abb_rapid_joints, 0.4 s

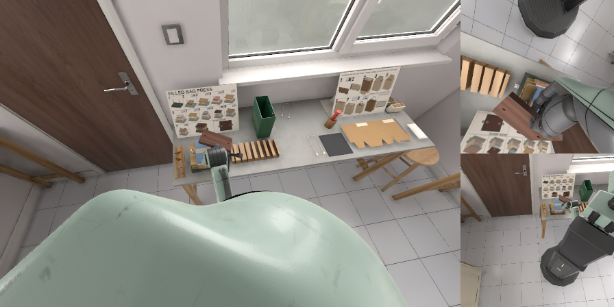R joints -48 -4 121 5 -83 -156, 426 362 929, 75 55 -36, -47 5 -88, 8, tips 19 42 148, 30 70 150, 7 69 149, -13 51 68. Torso joints 697. Base. Head 34 60. Camera 86 38 1661, 42 28 -86, 56 -83 0
MoveAbsJ [-47.9,-3.8,121.3,4.6,-83.1,-156.2], vmax, fine, tool0;
g_MoveTo 8.3;
Set_thumb [19.4,42.3,148.2];
Set_index [30.0,69.8,149.7];
Set_middle [7.4,69.5,149.4];
Set_ring [-13.5,51.3,67.6];
Set_torso [697.3];
Set_base [0.0,0.0,0.0];
Set_head [34.4,59.7];

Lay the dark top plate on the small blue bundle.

MoveAbsJ [-56.0,-10.9,120.6,-3.6,-67.3,-164.2], vmax, fine, tool0;
g_MoveTo 0.0;
Set_thumb [21.6,66.7,139.1];
Set_index [28.1,57.2,145.2];
Set_middle [6.9,57.1,143.5];
Set_base [0.0,-0.1,0.0];
